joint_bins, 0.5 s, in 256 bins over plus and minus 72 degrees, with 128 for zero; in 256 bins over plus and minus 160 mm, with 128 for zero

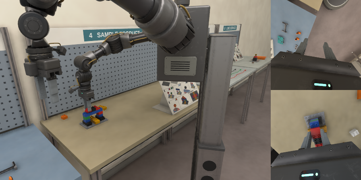R joints 82 -1 -115 57 -65 6 -87, 588 -63 110, 0 0 -100, 85 -53 0, 31. L joints 137 55 -136 117 -74 19 -146, 440 420 380, 0 0 -100, -93 36 0, 54. Torso joints 931. Base. Camera 53 870 575, 22 -92 -32, -97 -23 -3

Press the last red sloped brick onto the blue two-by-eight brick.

127 127 127 126 129 128 127 0 128 128 128 128 128 128 128 124 128 128 128 128
